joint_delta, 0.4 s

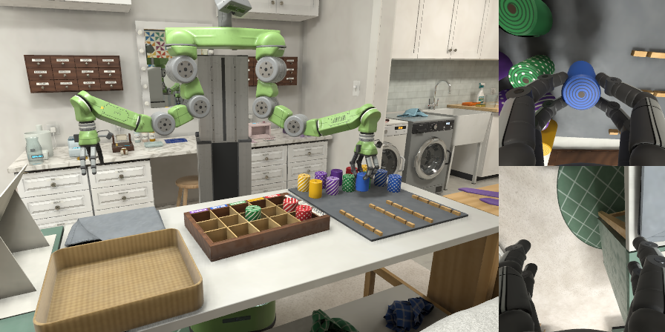R joints 74 -21 76 60 112 156 38, 178 -557 177, 0 0 -100, 100 1 0, 126, tips 18 -74 147, 18 74 147, -18 74 147, -18 -74 147. L joints 51 -8 60 56 127 137 -88, 343 546 109, 0 0 -100, 97 26 0, 33, tips 18 24 146, 18 -25 146, -18 -26 146, -18 25 146. Torso joints 759. Base. Camera 1569 -197 535, -94 19 -27, 20 98 -1

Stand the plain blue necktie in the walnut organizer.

R500501500499500500500500t500500500i500500500m500500500r500500500 L424404652508389642463485t500492498i500512496m500513496r500487496 B500500500
